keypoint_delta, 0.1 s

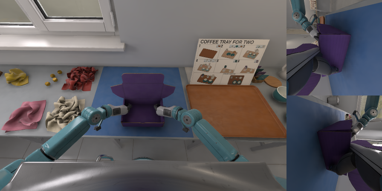R 109 618 330, 1 70 71, -100 -1 2, 3, tips 14 38 124, 19 56 125, 3 56 125. L -120 616 333, 0 72 70, -100 1 -1, 4, tips 14 -46 124, 20 -65 123, 4 -65 124. Base. Head 0 56. Camera 1426, 0 83 56, 100 0 0

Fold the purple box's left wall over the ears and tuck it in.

R500508500496498502505498502t505532484i501481491m501488494 L503511497507495506498495505t505468482i500509497m500505498
